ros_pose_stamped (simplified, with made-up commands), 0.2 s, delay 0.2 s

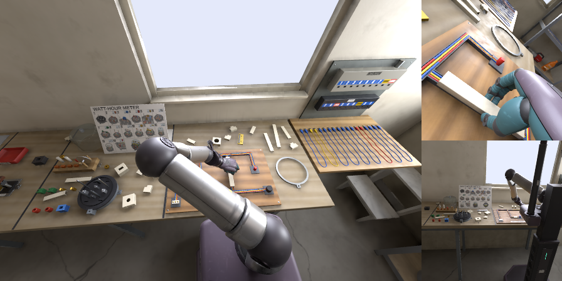R 431 10 887, -4 -12 -99, 2 -99 12, 18, tips 15 30 124, 23 64 125, 6 63 125, -10 43 56, -22 41 51. Base. Head -4 51. Camera 18 151 1673, 63 -5 -77, -7 -100 0
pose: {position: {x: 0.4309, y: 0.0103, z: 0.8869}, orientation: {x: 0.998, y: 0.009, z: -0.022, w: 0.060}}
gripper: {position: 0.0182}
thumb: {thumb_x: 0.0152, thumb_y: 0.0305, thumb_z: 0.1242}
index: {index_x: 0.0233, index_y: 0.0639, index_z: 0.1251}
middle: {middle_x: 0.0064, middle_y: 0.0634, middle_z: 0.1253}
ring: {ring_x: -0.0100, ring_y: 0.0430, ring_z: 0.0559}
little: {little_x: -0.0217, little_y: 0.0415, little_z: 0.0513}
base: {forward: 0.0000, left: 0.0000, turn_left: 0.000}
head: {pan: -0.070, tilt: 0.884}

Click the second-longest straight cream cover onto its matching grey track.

pose: {position: {x: 0.4304, y: 0.0099, z: 0.8755}, orientation: {x: 1.000, y: 0.010, z: -0.020, w: 0.011}}
gripper: {position: 0.0036}
thumb: {thumb_x: 0.0163, thumb_y: 0.0512, thumb_z: 0.1172}
index: {index_x: 0.0220, index_y: 0.0548, index_z: 0.1223}
middle: {middle_x: 0.0054, middle_y: 0.0521, middle_z: 0.1210}
ring: {ring_x: -0.0101, ring_y: 0.0433, ring_z: 0.0557}
little: {little_x: -0.0210, little_y: 0.0406, little_z: 0.0521}
base: {forward: -0.0001, left: 0.0002, turn_left: 0.000}
